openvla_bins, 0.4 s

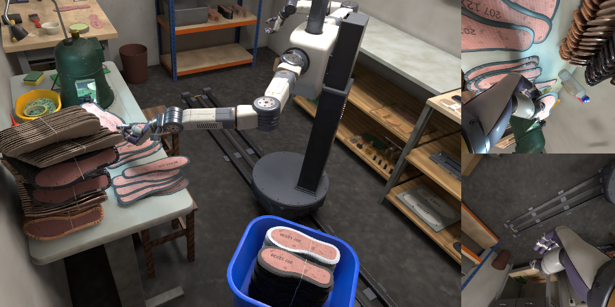R 234 -809 2223, -74 -20 64, 18 86 48, 21, tips 15 29 125, 21 65 125, 4 65 125, -12 65 122, -28 67 109. L -406 -87 1291, -95 -30 7, 20 -77 -61, 0, tips 15 -37 124, 21 -52 125, 4 -51 124, -13 -49 122, -28 -50 109. Base. Camera 1706, 6 -76 -65

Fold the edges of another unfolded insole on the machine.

128 128 128 128 128 128 56 128 128 128 128 128 128 128 128 128 128 128 128 128 128 128 121 133 123 127 140 138 0 128 128 128 128 128 128 128 128 128 128 128 128 128 128 128 128 128 128
